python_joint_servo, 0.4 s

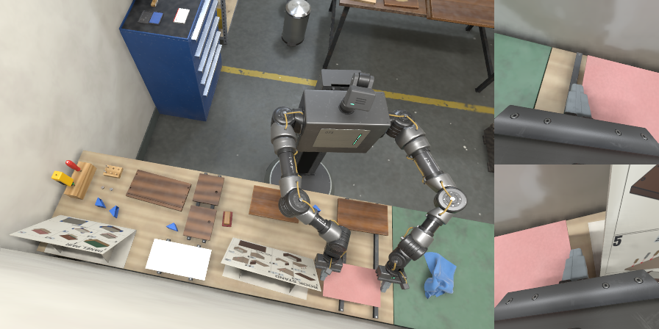R joints 91 -1 -110 66 -64 -28 -14, 709 -55 103, 59 -11 -80, -17 -99 1, 0. L joints 94 24 -118 74 -38 -15 -49, 753 217 104, 59 -9 -80, -16 -99 -1, 0. Torso joints 734. Base. Camera 768 -419 1518, -40 0 -92, -2 100 1
right.servo_j([1.580, -0.013, -1.913, 1.147, -1.121, -0.485, -0.251])
right.gripper.move(0.000)
left.servo_j([1.642, 0.420, -2.064, 1.294, -0.670, -0.259, -0.849])
left.gripper.move(0.000)
torso.move(0.734)
base.move(0.000, 0.000, 0.000)

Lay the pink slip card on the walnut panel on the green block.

right.servo_j([1.585, -0.011, -1.907, 1.165, -1.122, -0.490, -0.241])
left.servo_j([1.645, 0.427, -2.059, 1.313, -0.663, -0.262, -0.846])
base.move(-0.004, 0.000, 0.004)
